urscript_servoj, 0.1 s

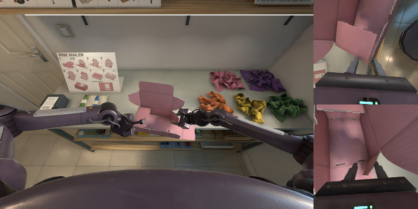R joints 39 56 -75 102 -26 -14 34, 478 -123 900, 39 50 -77, 91 -32 25, 50. L joints 68 50 -102 118 -50 -47 56, 425 141 931, 43 -5 -90, -90 -8 -43, 43. Torso joints 861. Base. Head 0 54. Camera 123 -3 1563, 58 0 -81, 0 -100 0
servoj([0.6807, 0.9797, -1.3047, 1.7863, -0.4625, -0.2507, 0.5947]) # right
rq_move(138) # right
servoj([1.1810, 0.8746, -1.7824, 2.0589, -0.8750, -0.8160, 0.9846]) # left
rq_move(155) # left
set_torso([0.861])
set_base([0.000, 0.000, 0.0000])
set_head([-0.0001, 0.9507])

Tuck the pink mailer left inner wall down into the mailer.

servoj([0.7475, 0.9051, -1.3254, 1.8239, -0.6172, -0.4002, 0.6071]) # right
rq_move(139) # right
servoj([1.1692, 0.8541, -1.7880, 2.0125, -0.8840, -0.7790, 0.9807]) # left
rq_move(158) # left
set_torso([0.860])
set_base([0.000, 0.000, -0.0004])
